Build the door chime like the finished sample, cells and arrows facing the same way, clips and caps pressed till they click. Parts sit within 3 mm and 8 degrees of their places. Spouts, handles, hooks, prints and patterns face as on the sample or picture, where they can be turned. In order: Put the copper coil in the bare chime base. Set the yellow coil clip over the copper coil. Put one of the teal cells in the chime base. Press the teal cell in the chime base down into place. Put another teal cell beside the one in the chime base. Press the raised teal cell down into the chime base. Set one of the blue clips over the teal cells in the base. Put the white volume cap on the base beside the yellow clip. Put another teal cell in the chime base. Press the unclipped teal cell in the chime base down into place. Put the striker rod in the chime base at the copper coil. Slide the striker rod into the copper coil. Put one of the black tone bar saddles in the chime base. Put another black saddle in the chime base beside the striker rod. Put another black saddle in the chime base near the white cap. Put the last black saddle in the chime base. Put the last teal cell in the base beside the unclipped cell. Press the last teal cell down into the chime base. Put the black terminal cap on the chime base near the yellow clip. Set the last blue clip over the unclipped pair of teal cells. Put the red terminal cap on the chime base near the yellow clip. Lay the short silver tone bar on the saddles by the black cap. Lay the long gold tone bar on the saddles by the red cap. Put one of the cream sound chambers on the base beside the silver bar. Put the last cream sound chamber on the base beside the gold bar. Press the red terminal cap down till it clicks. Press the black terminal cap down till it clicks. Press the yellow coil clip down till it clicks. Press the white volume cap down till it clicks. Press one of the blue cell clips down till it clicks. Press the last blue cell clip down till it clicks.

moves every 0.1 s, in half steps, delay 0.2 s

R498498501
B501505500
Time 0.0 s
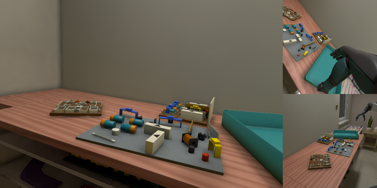C510 R585482327500600501508499600093t515490622i521603619m504605623r487605619l472601598e562435294

R498500504 B503518500
R494498505 B505534500
B506545500
B507547500
B506543500
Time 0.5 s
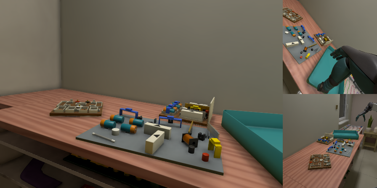C510 R575482329500600501508499600093t515490622i521603619m504605623r487605619l472601598e554435296

B504531500
B502515500
hold
hold
hold
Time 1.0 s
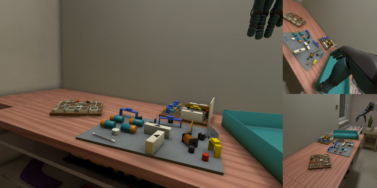C510 R558481333501600501508499600093t515490622i521603619m504605623r487605619l472602598e536435300

hold
hold
Ri499500500m500496501r500499500
Ri497500500m500479500r500485503l500495503
Ri496500500m501450487r500456498l502473507
